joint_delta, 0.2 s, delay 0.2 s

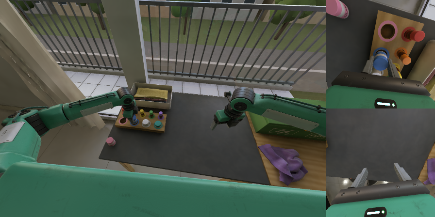R joints 70 60 -85 124 74 -85 51, 456 -261 180, 0 0 -100, 23 -97 0, 80. L joints 54 47 -75 104 64 -85 -34, 528 234 75, -1 0 -100, 100 1 -1, 38. Torso joints 639. Base. Head 5 52. Camera 130 6 721, 61 5 -79, 9 -100 0

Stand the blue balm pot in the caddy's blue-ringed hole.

L495496497491493508496492 B500500500
